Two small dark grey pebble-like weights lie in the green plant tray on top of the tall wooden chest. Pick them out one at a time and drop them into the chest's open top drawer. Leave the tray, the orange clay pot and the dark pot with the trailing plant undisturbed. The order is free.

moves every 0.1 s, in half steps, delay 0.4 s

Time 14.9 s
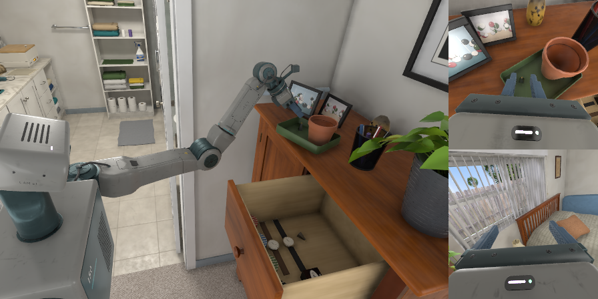C533 R532567227586507449449512415110e428595193 L577606484572569502499504400029e486636456

L504528502
L504520502
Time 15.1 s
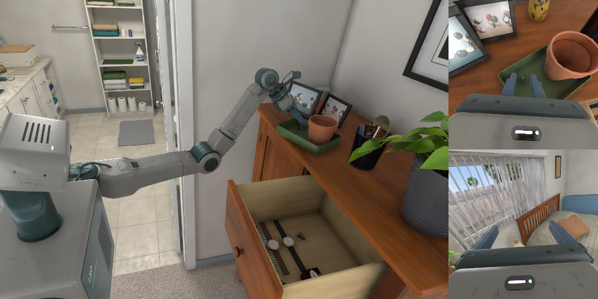C533 R532567228586507449449512415110e428595193 L580613485571570503500504400029e486641456

L502514502
hold
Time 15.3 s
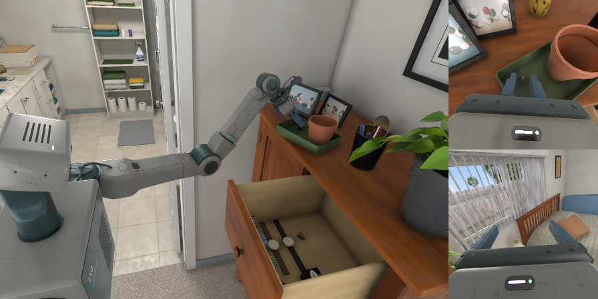C533 R532567228586507449449512415110e428595193 L581616485571570503500504400029e486643455

hold
hold
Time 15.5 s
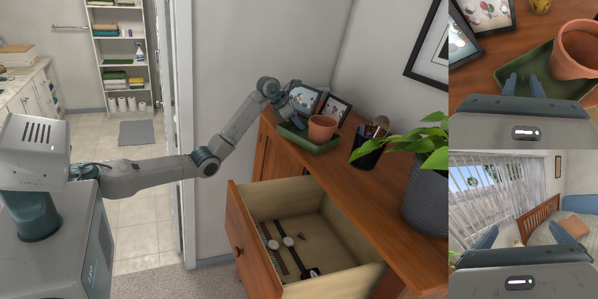C533 R532567228586507449449512415110e428595193 L581618485571570503500504400029e486645455

L496496500500500500471
hold
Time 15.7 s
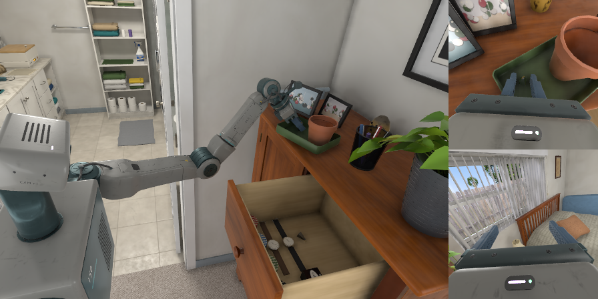C533 R532567228586507449449512415110e428595193 L582619485571570503500504400029e486645455

hold
hold
hold
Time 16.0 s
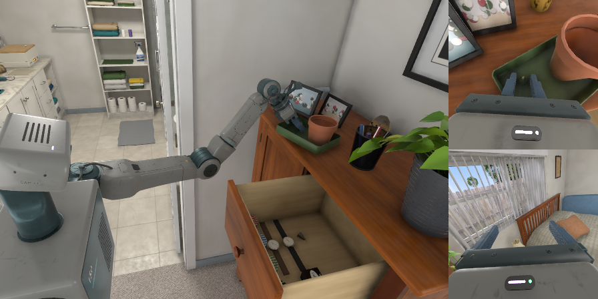C533 R532567228586507449449512415110e428595193 L582620485571570503500504400029e486646455

hold
L498492502
